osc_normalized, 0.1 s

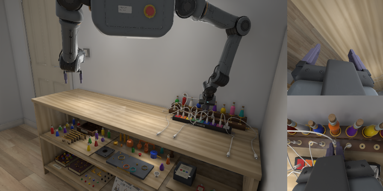R 168 -530 82, 46 -28 -84, -51 -86 1, 10. L 544 347 206, 0 0 -100, 0 -100 0, 94. Base. Camera -800 120 479, 94 -22 -28, -21 -98 3

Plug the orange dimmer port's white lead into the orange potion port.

[-0.003, 0.000, -0.001, -0.007, 0.000, 0.000, 0.99, 0.000, 0.000, 0.000, 0.000, 0.000, 0.000, -1.00, 0.000, 0.000, 0.000]
